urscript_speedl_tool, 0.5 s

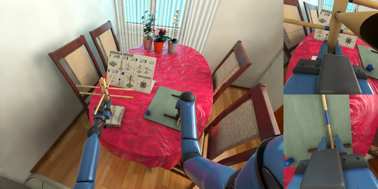R 277 716 560, 14 93 33, 91 0 -41, 28. L -218 614 562, 12 -2 99, 99 0 -12, 23. Base. Head -14 45. Camera 782, 0 70 71, 100 0 0

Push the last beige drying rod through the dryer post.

speedl(in_tool([0.001, -0.005, 0.066, -0.01, 0.02, 0.00]), a=5) # right
rq_move(178) # right
speedl(in_tool([0.000, 0.000, 0.000, 0.00, 0.00, 0.00]), a=5) # left
rq_move(255) # left
set_base([0.000, 0.000, 0.000])
set_head([0.00, 0.00])
